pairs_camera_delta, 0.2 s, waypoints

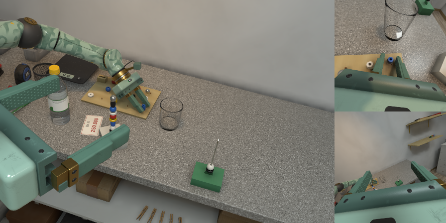R -98 -2 378, 62 -39 68, 76 49 -41, 110. L -87 -18 1214, 58 80 13, -54 50 -68, 30. Base. Camera 1699, 11 -76 -64

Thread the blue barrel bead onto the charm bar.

L: position x=+0 y=+1 z=+0 grip=-20 | base forward=+0 left=+0 turn_left=+0.0
